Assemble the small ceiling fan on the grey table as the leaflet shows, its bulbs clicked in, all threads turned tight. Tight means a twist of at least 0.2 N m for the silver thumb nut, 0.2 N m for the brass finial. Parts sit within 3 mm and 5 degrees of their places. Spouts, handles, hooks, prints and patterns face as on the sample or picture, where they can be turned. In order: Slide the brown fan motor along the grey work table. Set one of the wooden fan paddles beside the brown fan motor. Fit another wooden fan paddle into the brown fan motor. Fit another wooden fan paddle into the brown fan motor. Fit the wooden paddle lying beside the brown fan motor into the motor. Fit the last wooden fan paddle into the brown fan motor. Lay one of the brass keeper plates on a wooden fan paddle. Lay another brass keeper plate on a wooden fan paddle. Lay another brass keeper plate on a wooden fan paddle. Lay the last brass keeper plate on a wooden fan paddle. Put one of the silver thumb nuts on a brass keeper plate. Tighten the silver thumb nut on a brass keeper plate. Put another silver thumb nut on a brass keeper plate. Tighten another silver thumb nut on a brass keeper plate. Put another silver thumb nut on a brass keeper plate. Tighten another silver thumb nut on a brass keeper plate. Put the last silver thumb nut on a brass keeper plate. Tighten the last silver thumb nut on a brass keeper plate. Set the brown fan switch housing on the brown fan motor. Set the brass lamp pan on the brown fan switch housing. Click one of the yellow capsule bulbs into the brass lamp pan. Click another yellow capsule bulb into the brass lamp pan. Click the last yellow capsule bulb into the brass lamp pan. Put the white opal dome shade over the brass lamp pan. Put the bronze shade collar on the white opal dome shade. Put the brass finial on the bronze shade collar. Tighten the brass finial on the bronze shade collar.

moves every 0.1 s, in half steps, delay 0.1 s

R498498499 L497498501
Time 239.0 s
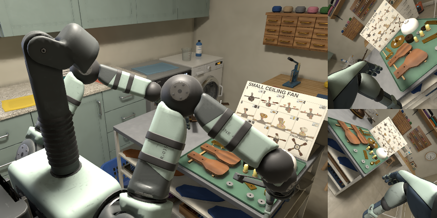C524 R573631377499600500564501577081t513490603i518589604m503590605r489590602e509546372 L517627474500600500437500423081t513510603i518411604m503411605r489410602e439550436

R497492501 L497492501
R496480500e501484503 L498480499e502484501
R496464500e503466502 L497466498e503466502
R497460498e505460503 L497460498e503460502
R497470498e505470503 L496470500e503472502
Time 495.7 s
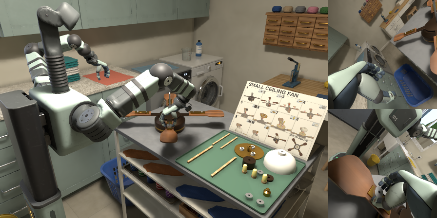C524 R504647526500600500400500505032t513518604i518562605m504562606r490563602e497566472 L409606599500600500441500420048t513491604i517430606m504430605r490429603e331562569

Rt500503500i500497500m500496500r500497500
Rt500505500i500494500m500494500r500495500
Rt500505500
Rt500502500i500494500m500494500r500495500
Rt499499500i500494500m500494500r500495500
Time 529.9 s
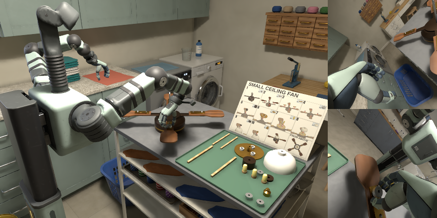C524 R504647526500600500417500444034t512516604i518562605m504562605r490562602e491572485 L409606599500600500441500420048t513491604i517430606m504430605r490429603e331562569

hold
Rt500504500i500496500m500496500r500494500
Rt500503500i500496500m500496500r500494500
R499498494t500503500i500496500m500496500r500494500
Rt500503500i500496500m500496500r500494500
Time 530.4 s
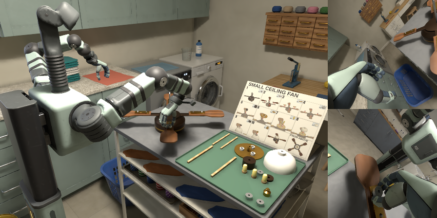C524 R504648526500600500417500444024t512520604i518557605m504557605r490554603e491572485 L409606599500600500441500419048t513491604i517430606m504430605r490429603e331562569

Rt500499500i500496500m500496500r500494500
Ri500501500m500496500r500494500
Rt501501500i499500500m500501500r500500499
Rt501507499i499498499m500500499
Rt501510498i499495499
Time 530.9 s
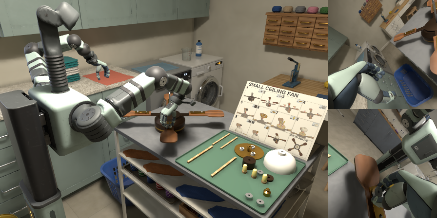C524 R504647526500600500417500444023t512520604i518556605m504554605r490547602e491572485 L409606599500600500441500420048t513491604i517430606m504430605r490429603e331562569

Rt500506499i500497499
Ri500497499m500498500
Rt501506499i500496499
Rt501507498
Rt501508498i500495499m500498499
R499500497500504500500t501511498i500494499m500497499
R499500497500528500500t502519495i500489497m500495498
R499500494500556500500t503526491i499485495m500493497
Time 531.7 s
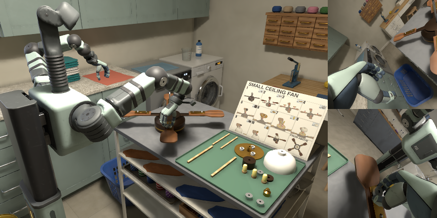C524 R504648526500600500416500445020t512522604i518555605m503553605r490549602e491572485 L409606599500600500441500420048t513491604i517430606m504430605r490429603e331562569

R499500494502570501500t504527490i499485495m500493497
R497498493502572501500t507529488i499484494m501492497
R496498495500572500500t510531486i499483493m501490496
R496500495500568500500t514531487
R496498495501544498500t517531487i498486494m500488495
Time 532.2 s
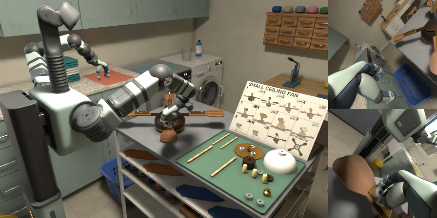C524 R504648525500600499400500500016t502524603i519551604m504554605r490549602e497567474 L409606599500600500441500420048t513491604i517430606m504430605r490429603e331562569

R498498496t520531487
Rt522531486
Rt523532486
Rt518525491i499490496m500491496
Rt507509499i500496499m500497499
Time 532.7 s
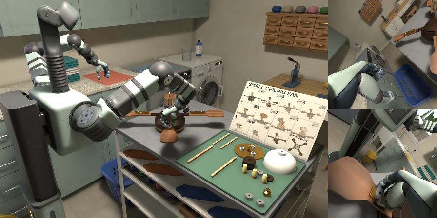C524 R504648525500600499402500518016t500524603i518550604m504554605r490549602e497564470 L409606599500600500441500419048t513491604i517430606m504430605r490429603e331562569

Rt499500500i500499500m500501500
Rt500499500i500501500r500501500
Rm500501500r500502500
Rt501500500i500502500m500501500
Rt502498500i500503500m500503500r500504500
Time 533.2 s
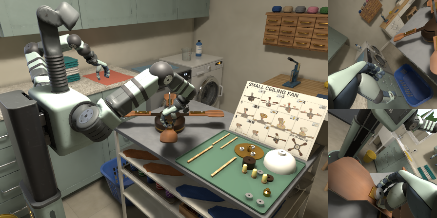C524 R503648525500600500402500519020t499522602i519552604m504556605r490550602e497564470 L409606599500600500441500420048t513491604i517430606m504430605r490429603e331562569

Rt506493501i499508500m500506500r500509500
Rt511492501i499512500m500506500r500511500
Rt511495502i499508501
Rt508499501i500503501
Rt504501501
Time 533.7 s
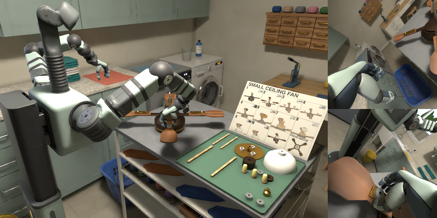C524 R504648525500600500402501519036t509515604i518563605m504562605r490562602e497564470 L409606599500600500441500420048t513491604i517430606m504430605r490429603e331562570

R499498497500494500500t502502500
R500498500500458500500
R499500502500416500500
R501500503500394500500
R502498501498400499500
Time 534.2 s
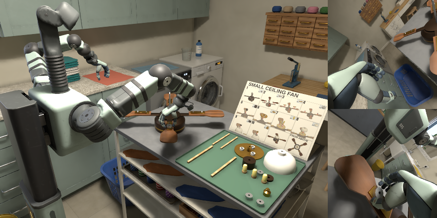C524 R504648525500600500402500479034t512516604i518562605m504563605r490562602e496568476 L409606599500600500441500419048t513491604i517430606m504430605r490429603e331562569

R500498500498436499500
R498498496500476500500
hold
Rt501501500i500498500m500498500r500499500
Rt501505500i500495500m500495500r500496500
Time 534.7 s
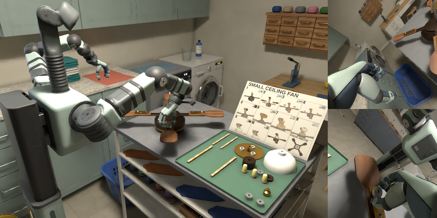C524 R504647526500600500417500444034t512516604i518562605m504563605r490562602e491572485 L409606599500600500441500420048t513491604i517430606m504430605r490429603e331562569

Ri500495500
Ri500495500m499495500r500496500
R499500497500500500500t500504500i500495500m499495500r500496500
Rt500499500i500495500m500495500r500496500
Ri500499500m500495500r500496500
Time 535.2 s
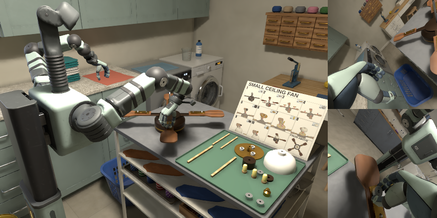C524 R504647526500600500417500444022t513521605i518556606m503555605r490557602e492572485 L409606599500600500441500419048t513491604i517430606m504430605r490429603e331562569

Rm500495500r500496500
Rt500502500i500497499m500499500r500495500
Rt500507499i500494499m500499499r500494500
Rt500508499
Ri499494499m500498499
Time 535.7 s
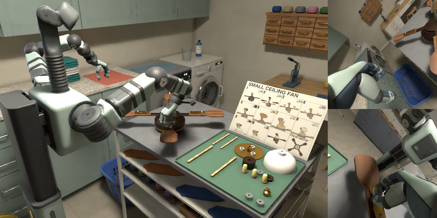C524 R504647526500600500417500444021t513521604i518555606m503553605r490549602e492573485 L409606599500600500441500420048t513491604i517430606m504430605r490429603e331562570

Rt500507498i499493498
hold
Rt501508498
R500498496500504500500t501511497i500491497m501497498
R500498496500528500500t502520494i500486495m501494497
R500500496500556500500t503529488i499481492m501491496
R499500494502566501500t504531487i499480492
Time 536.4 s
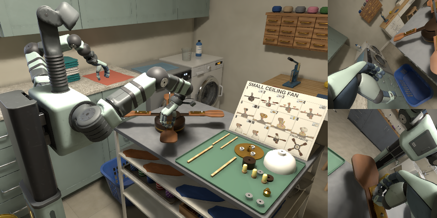C524 R504648526500600500410500456018t511522604i518554605m504552605r490548602e492572484 L409606599500600500441500420048t513491604i517430606m504430605r490429603e331562569

R499498494502560501500t507532486i498479492m500490496r500499500
R498498496500538500500t511534484i498478491m500488495
R498498496t513534484i498480491
Rt516535484
Rt516535483
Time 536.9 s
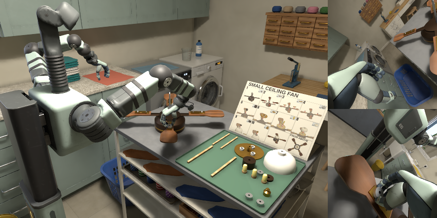C524 R504648525500600499401500489016t504523603i517551605m503553605r490547602e496568476 L409606599500600500441500420048t513491604i517430606m504430605r490429603e331562569

R498498499503506499500
R499498497503534499500t518536482
R498498496501560498500
R498498496500548500500
Rt520536482
